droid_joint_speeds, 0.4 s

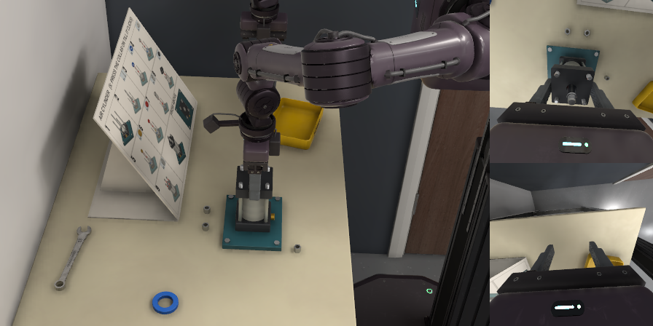R joints 98 62 -124 103 -63 -2 -140, 435 -327 946, 0 0 -100, -100 0 0, 69. L joints 101 36 -123 107 -62 1 -21, 437 159 973, 0 0 -100, 0 -100 0, 72. Torso joints 850. Base. Camera 424 1305 1995, 2 -76 -65, -100 -4 2

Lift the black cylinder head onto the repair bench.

[0.00, 0.00, 0.00, 0.01, 0.00, 0.00, 0.00, 0.37, 0.30, 0.12, 0.18, 0.17, -0.29, 0.25, 0.06, 0.44, 0.000, 0.000, 0.000, 0.000]
